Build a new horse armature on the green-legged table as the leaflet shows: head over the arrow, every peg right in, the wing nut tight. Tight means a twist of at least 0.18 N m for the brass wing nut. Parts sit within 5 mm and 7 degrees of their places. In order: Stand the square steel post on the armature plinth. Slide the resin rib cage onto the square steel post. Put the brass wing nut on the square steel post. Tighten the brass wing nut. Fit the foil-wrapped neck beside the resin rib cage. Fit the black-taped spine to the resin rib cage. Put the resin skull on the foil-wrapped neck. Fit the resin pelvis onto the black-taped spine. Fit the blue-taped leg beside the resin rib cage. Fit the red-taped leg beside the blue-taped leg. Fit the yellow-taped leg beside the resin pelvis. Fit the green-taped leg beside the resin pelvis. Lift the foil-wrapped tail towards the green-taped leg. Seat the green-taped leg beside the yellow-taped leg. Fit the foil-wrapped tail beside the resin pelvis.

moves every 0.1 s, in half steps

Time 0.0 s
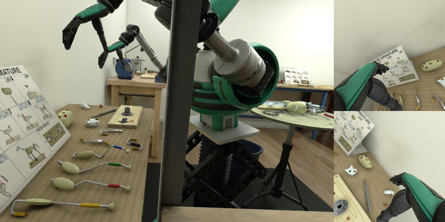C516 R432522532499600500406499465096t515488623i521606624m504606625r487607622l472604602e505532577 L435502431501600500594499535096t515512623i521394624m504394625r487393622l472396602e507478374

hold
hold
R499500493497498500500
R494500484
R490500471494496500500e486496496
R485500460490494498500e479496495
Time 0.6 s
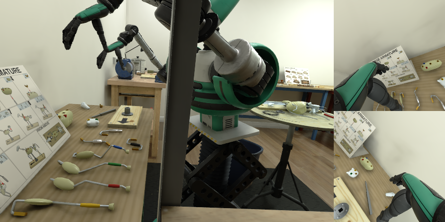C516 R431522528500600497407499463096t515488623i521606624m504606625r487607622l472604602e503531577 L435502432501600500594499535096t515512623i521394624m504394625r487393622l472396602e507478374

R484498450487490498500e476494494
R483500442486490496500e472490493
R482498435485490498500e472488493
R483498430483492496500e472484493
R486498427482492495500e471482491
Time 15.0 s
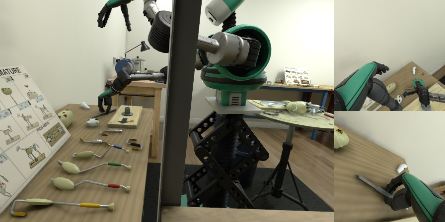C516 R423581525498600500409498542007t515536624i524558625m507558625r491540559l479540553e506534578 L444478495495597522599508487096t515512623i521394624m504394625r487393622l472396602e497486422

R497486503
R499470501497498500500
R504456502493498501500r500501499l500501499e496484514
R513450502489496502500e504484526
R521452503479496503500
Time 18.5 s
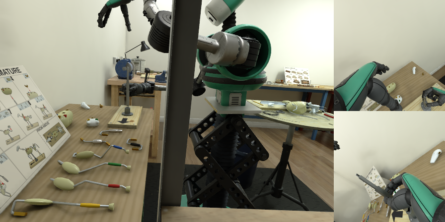C516 R455547516503499400400500497007t516536624i524558625m507558624r490543556l478542551e554553600 L444478495495597522599508487096t515512623i521394624m504394625r487393622l472396602e497486422

R497504503
R497506503501500501500
R499508501500500503500
R499510501
R499514501499500501500
R499516501
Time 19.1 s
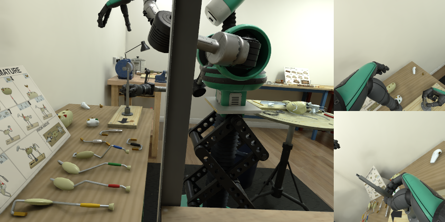C516 R455549516503499400400499497007t516536624i524558625m507558624r490543556l478542551e555554599 L444478495495597522599508487096t515512623i521394624m504394625r487393622l472396602e497486422

R499516501
R497514503
R497514503
R499516501
R499516501
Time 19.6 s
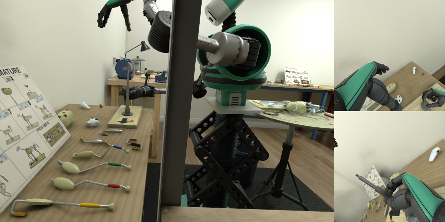C516 R455552516503499400400499497007t516536624i524558625m507558624r490543556l478542551e556556597 L444478495495597522599508487096t515512623i521394624m504394625r487393622l472396602e497486422

R497516503
R497514503
R499514501
R499514501
R499516501t502519494i498489496m499489495
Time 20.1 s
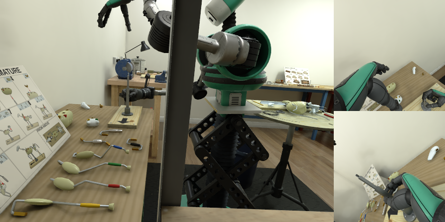C516 R455554516503499400400498497007t516536624i524558625m507558624r490543556l478542551e556557595 L444478495495597522599508487096t515512623i521394624m504394625r487393622l472396602e497486422

R497518503
R499518501
R499516501
R499514501
R497512500
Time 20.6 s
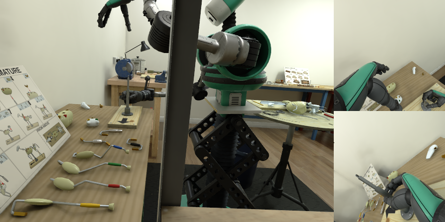C516 R455557516503499400400498497007t516536625i523558625m507558625r490543556l478542551e557558593 L444478495495597522599508487096t515512623i521394624m504394625r487393622l472396602e497486422

hold
hold
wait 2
Li501500500r500513502l500503502
Li502500500m501500500r500540494l502524507
Lm502500500r502562468l506556494
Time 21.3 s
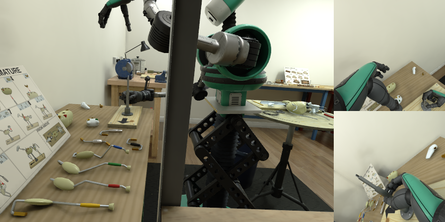C516 R455557516503499400400498497007t516536625i523558625m507558625r490543556l478542551e557558593 L444478495495597522599508487096t515512623i522395624m504394625r487420621l473410608e497486422

Li502500500r503553450l507562465
Lr502526453l505540454
Lr501505473l502511463
Ll500500487
R497502503 Ll501500497
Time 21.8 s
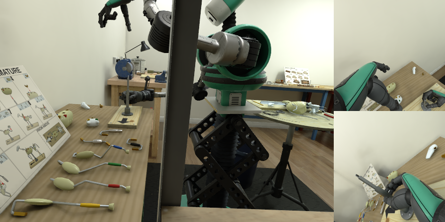C516 R455557516503499400400498497007t516536625i523558625m507558625r490543556l478542551e557558593 L444478495495597522599508487096t515512623i524395624m506394625r490460567l479462562e497486422

Lr500500498l501500498
Lr500500499l500499497
hold
R499504501
Rt501510497i499495498m499495498 L494508503t500495501i500509501m500506500
R499506501t501500500i500500501m500499500 L489518499t500489501i500514501m500511500
Rt500499500i500501500m500501500 L478538493497498500500t500489501m500512500
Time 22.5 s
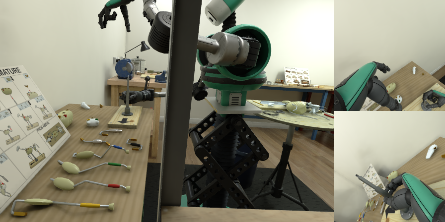C516 R455557516503499400400498497009t516535625i524559625m506559625r490543556l478542551e557558593 L443479494495597522599508487092t515507624i524403626m506399625r490460566l478461560e497487421

R499506501501500501500t500498500i500501500m500501500 L465558488496494501500t500494500i500504500m500505500
Rt500498499i500502499m500502499 L457578485496492504500t500495500i500502500m500505500
R496506501t500497500i500503500m500503500 L450590480494492505500t500495501i500503500m500502500
Rt500492500i500509500m500509500r500500503l500498502 L449596479493492507500t500487501i500507500m500506500r500500498l501500498
Rt499492500r500499504l501497503 L449596479493492507500t500498500i500501500m500501500r500500499l501500500
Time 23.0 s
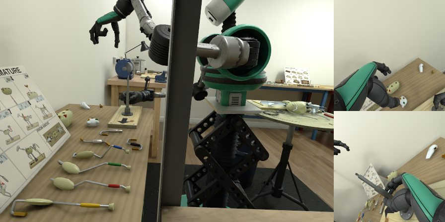C516 R455558516503500400400498497018t516531625i524563626m507563625r490543556l478541551e557558593 L433498489491598517599511492072t515496625i524411625m506408625r490460566l478461559e498496417

R498502507r500498507l501498506 L449596479493492507500t500502499i500498500m500501500r500500501e516540467
R498502510l500500504 L447598477494492505500r500500501l500500501e516538470
R497504521r500500504l500500503 L447596477494492505500e516538475
R495504534r500500502l500500502 L447598477494492505500e514540480
R492500545501500499500r500500502 L447596477493490507500e514536482
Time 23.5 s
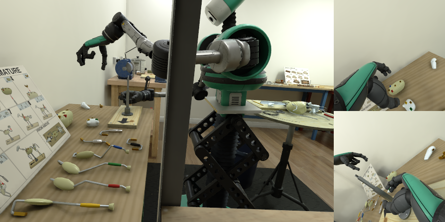C516 R455558520503500400400497497030t515525624i524569626m506569625r490541564l478539557e558558594 L421522483485598511599515498074t515498624i524409625m506409625r490460566l479461560e500506414

R489498550504500499500l500500502 L447600477493490507500
R486494545506500497500r500500502 L447596477493492507500
R485494532507500499500 L447598477494492505500
R489494518 L447598477494492505500
R493498507503500500500 L447598477494492505500
